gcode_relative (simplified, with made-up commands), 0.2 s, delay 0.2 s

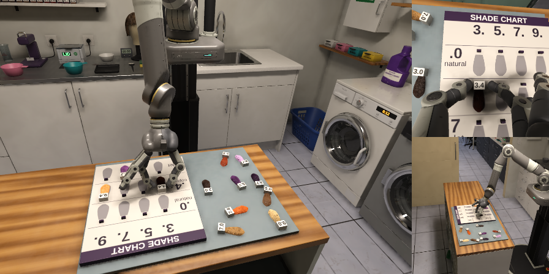R 603 -172 63, 40 -7 -91, -5 -100 6, 33, tips 0 -30 176, 30 115 165, 0 27 178, -30 113 166. Base. Camera 1218 -208 617, -81 24 -53, 26 97 4

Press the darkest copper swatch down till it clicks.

G91 G1 X-1.1 Y-15.6 Z0.8 A0.0 B0.0 C0.0 S33.4
